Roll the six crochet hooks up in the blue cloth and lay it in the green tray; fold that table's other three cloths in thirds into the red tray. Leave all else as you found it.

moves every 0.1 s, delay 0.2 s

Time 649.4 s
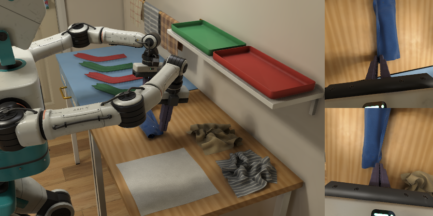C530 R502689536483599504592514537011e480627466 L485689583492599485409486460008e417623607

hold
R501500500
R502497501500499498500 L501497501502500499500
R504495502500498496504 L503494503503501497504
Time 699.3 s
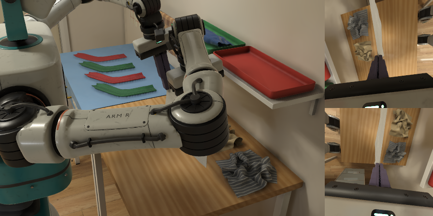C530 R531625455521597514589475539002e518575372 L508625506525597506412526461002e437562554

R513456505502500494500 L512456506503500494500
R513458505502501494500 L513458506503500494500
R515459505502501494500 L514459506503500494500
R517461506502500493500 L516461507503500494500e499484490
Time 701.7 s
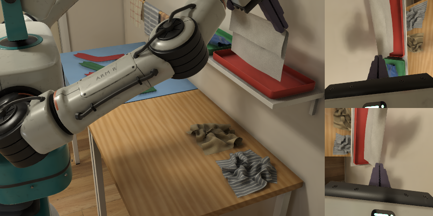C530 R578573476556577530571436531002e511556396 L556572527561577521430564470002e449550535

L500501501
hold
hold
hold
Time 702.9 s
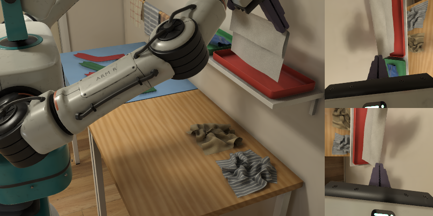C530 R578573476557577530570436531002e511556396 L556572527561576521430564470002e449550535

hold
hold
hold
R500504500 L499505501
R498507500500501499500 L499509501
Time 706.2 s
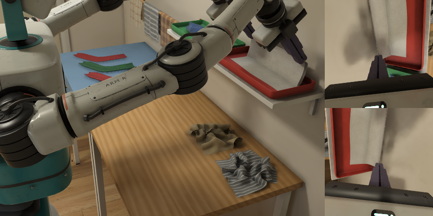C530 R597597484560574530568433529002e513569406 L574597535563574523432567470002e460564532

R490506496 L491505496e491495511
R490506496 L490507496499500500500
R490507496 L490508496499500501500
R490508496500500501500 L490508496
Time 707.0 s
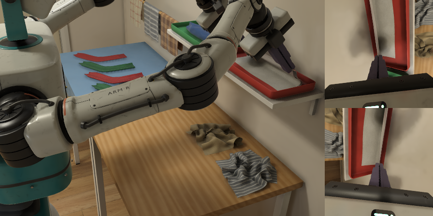C530 R588603481559574531569433529002e517571394 L566603532563574523432567470002e453563540

R488513495499500503500 L489513495499500502500
R489513495 L489513495499500502500
R489512496499500502500 L489512496499500503500
R491511497499500502500 L491511496
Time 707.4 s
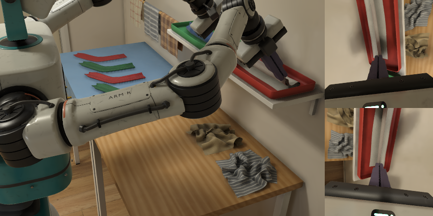C530 R583609478557576529570436530002e518573390 L561609529561576522430565469002e451564543

R493510497499500502500 L494510497
R494508498 L496508498500500501500
R495506499500499502500 L496506499499500502500
R498503499 L497504499
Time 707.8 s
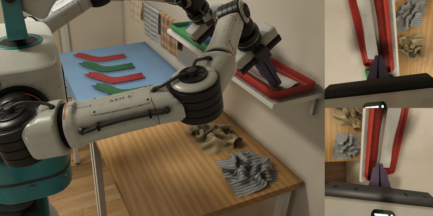C530 R580613477556578528572438531002e518574388 L558613528559578521429563468002e450565544

R500501499500500500500
hold
hold
R501498501500500500507 L502498500500500499510
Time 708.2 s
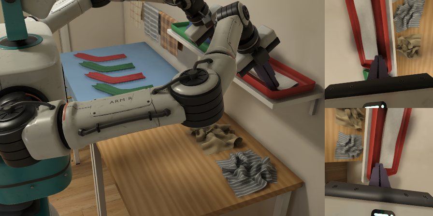C530 R579614477555579529572438531002e518575387 L557614528558579521428561468002e450565545

R503497501500500500513 L503497501500500499513
R503497502 L502497501
R503497502500500500514 L502497501500500500514
R501497501 L501497501
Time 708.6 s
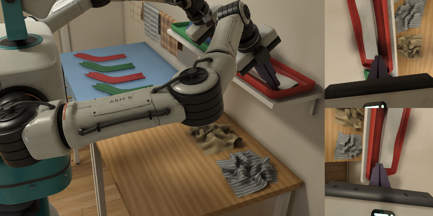C530 R580613477555579529572438531010e518575388 L558613528559578521429562468014e450565544

R499497499 L499497500
R496495497 L496494499
R493492496 L492491499
R491489495 L490489498
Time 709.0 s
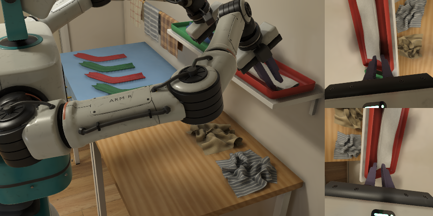C530 R580611477555579529572438531016e518574388 L558611528559578521429562468016e450564544

R490488494500500500504 L489488497500500500504
R488484494 L487485495
R486481494500500500506 L485482495500500501506
R487481494 L485481495
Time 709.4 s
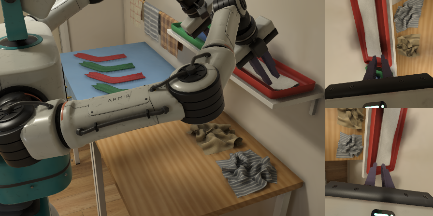C530 R575606474555578529572438531016e518571385 L553606527559578521429562468016e446561546

R489484494 L488484495
R493492497 L493491497
hold
hold
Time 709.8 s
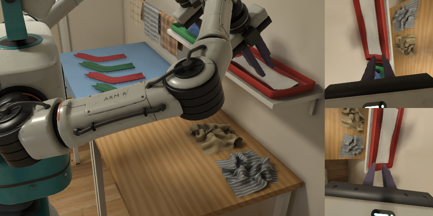C530 R570599472555578529572438531022e517568382 L548599524558579521428562468022e443558547

hold
R500500500
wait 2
R489501499498498501496 L489502498498498501496
R476503498496495502492 L478503495496497502492
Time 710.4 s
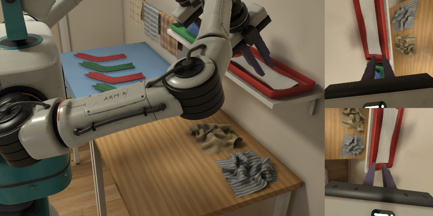C530 R571599472555578529572438531022e517568382 L548599525558579521428562468022e443558547

R467503498496494502500 L469503493495496502500
R463505498496495503488 L465505492494496502489e480497513
R463506498496495503500 L465507493494496502500
R464508500496494503500 L467509495494496503500
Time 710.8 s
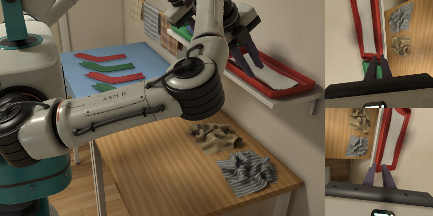C530 R559600471551581529571442539011e516567380 L537600522556581519429558461009e437557551

R470518505496494504500 L473518497493495505500
R475529510495493505497 L479528500493494506500
R478538513494492506500 L482539503493493506500
R477543514495492506500 L482544504492493506497
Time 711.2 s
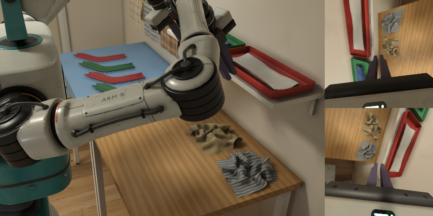C530 R545606472545585528570448549004e517568381 L524606520551585514429550450009e431560556

R477547515496493506500 L483547504492494506500e493516510
R479548516496493505495 L484548505493494506491
R482548515495492505500 L486547505493494506500
R485545516495492505500 L489546506493494506500
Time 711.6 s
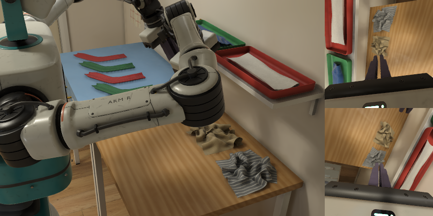C530 R535626478534591525567458561000e519576388 L516626521542590509431538438009e427568561

R492542517497494504500 L496542508494494504500
R499539519498495503500 L502539509496495503500
R504538520499495502500 L507538511497496502500
R507537520499496501500 L509537512497496502500
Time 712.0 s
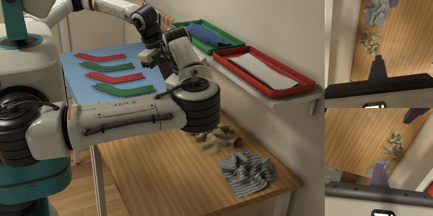C530 R529646485525594522563466570000e519585397 L513646525534594503435526429000e427576563

R508536520499496501500 L511536512497496502500e510512497
R510536520499495502500 L512535511497496502500
R511535519499495502500 L512535511497496502500
R512534519499496501500 L514534511498497502500
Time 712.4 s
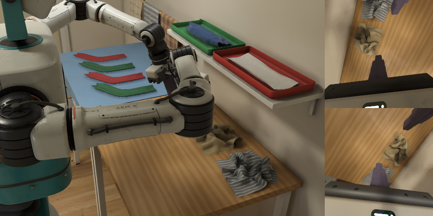C530 R532662495521595521559470575000e516594406 L517663530531595501439521424000e432583563

R516532519 L518532512499498501500
R520530517 L521529511
R521527515 L520525510
R519522513 L518521509
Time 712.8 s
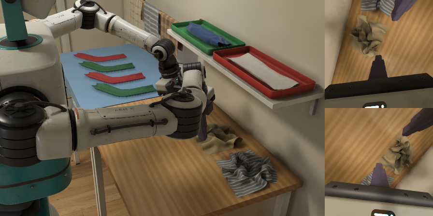C530 R538677503518596520556473578000e510603418 L524678535528596499442516420000e439591559

R511511508 L510512506
R504503503
hold
L501499500
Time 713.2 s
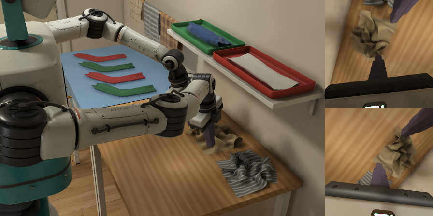C530 R544685507518596521556473578000e505606425 L530685538528596499442516421000e442595557

hold
hold
hold
R501503500 L500504500
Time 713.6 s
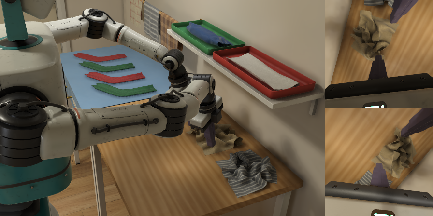C530 R544685508519596521556472578000e505606424 L530685538528596500442517421000e442595556

R502508501 L501509500
R502512502 L502512500
R502513503 L503513501
R502512502 L502512501
R501510502 L502509500
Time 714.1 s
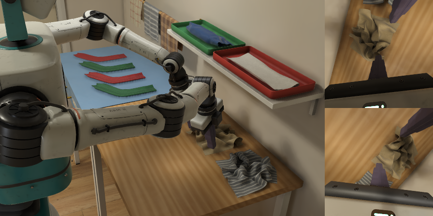C530 R545689508518596521556472578000e503609427 L531689538528596499441517421000e444597555

L501506500
hold
R501500500
hold
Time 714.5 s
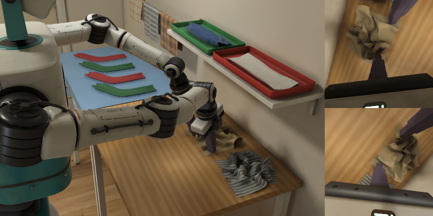C530 R546692509518596521556472578000e501610429 L531693538528596500442517421000e445599555

hold
hold
R500501500 L500501500
R500503501 L501502500
R500504501
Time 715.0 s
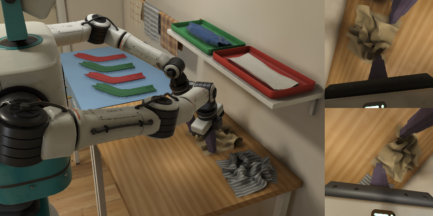C530 R546693509519596521556472578000e501610429 L531693538529596500442517421000e445599555

R501504501 L500501500
R500505501 L500502500
L500503501
R497505498 L497502502
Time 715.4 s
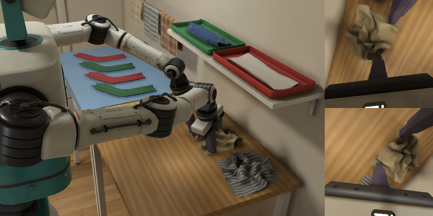C530 R546693509519596521556472578000e499611431 L531693538529596500442517421000e445600554

R494505497 L494503503
R492505495 L490504504
R490506493 L487505506
R489506492 L485506507
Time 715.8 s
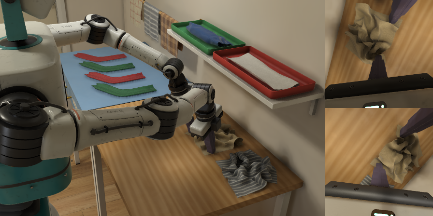C530 R544693509519596522556471578000e502611427 L529693539529596500442517421000e443599556

R489507492 L484507507
R488508491 L482508507
R487508490 L481509506
R486508490 L481509505
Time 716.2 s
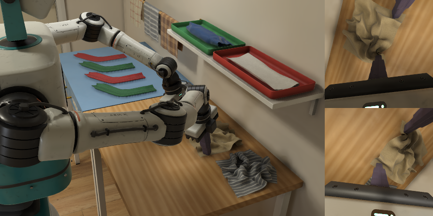C530 R540693506519595522556470578000e506611421 L524693541530595500442518421000e437598559

R486509491 L480510504
R485510490 L479511501
R483510488 L478511499
R481511487 L476511497
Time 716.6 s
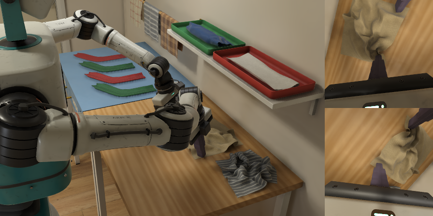C530 R535693503520595523556470578000e509610416 L517693542531595500442518421000e432598563

R479511486 L474512496
R478512486 L473513495
R479512486 L473513495
R480512486 L474514495
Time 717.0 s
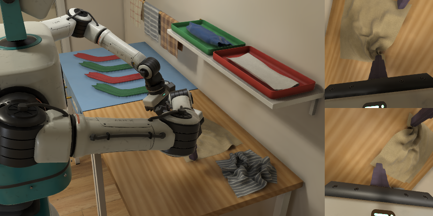C530 R527693498520595523555470577000e512609410 L509693540531595500442519421000e425597565

R481512487 L475514496
R483513488 L477514496
R486513490 L481513497
R491513492 L486513498
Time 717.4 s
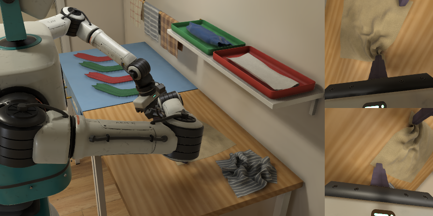C530 R520693494520595523555469577000e514609407 L501693538531595500442519421000e420597567

hold
hold
hold
R498512496 L492509501499500504500
R498511496 L492504501
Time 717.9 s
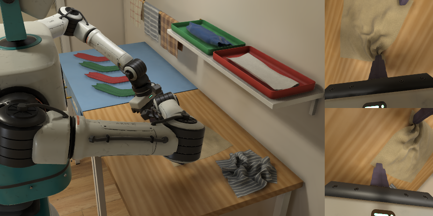C530 R518693493520595523555469577000e514609406 L500693537531595500442519421000e418597568

R498510496 L493498502499499504500
R499509496 L495492502
L495487502
L492487503500500501500
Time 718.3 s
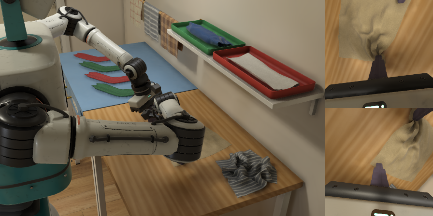C530 R518693493519595523556470578000e514609406 L497692538527596499442515420000e417596568

L490487503
L490488503
L491490503
L493493503
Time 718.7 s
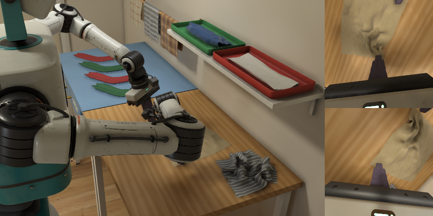C530 R518693493519596523556471578000e514609406 L493686539526596499442515420000e411593570

L496496502
hold
hold
hold
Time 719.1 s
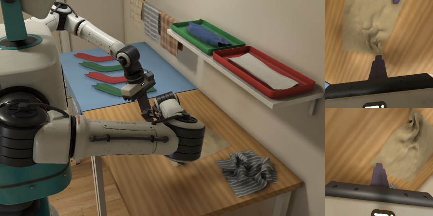C530 R518693493519596523556471578000e514609406 L490683540526597499442515420000e409592570

hold
hold
L501502500
hold
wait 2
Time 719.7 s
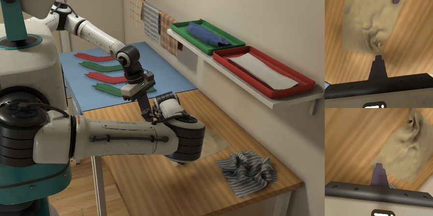C530 R518693493519596523556471578000e514609406 L490683540526597499442515420000e409592570

L503501501506500499513
L505501501512501498525
L508501501513501498500e520496496
L509502501513500498525e523498494
L510502502514500497500
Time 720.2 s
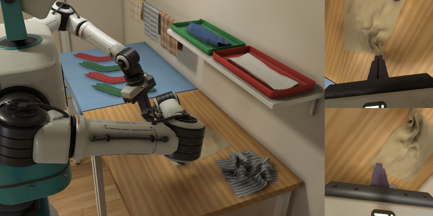C530 R518693493519596523556471578000e514609406 L492684540528596509441525423023e414592569

L510502502514501497513
L509502502514501497500
L508503501513500498500
L505505501508500499500
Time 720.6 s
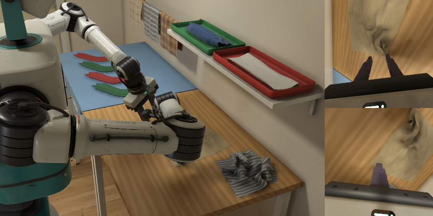C530 R518693493519596523556471578000e514609406 L496684541531590529442542430050e424593566

L503507502
L502508502
L502508501
hold
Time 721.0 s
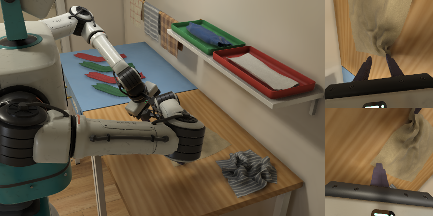C530 R518693493519596523556471578000e514609406 L498686541533587538443550435050e429595564

hold
hold
L500503501
L501505501
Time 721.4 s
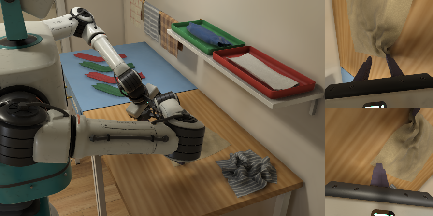C530 R518693493519596523556471578000e514609406 L498688541533587538443550435050e429596564

L501506501
L500505500
hold
L499503500
